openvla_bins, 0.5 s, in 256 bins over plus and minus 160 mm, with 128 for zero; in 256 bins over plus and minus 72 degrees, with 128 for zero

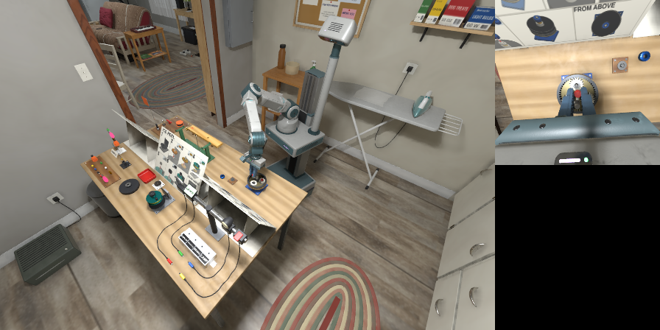R 30 48 1134, -8 76 64, -75 -47 47, 12. Base. Camera 1811, -1 -69 -72

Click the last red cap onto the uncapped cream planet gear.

130 139 137 128 128 128 0 128 128 128
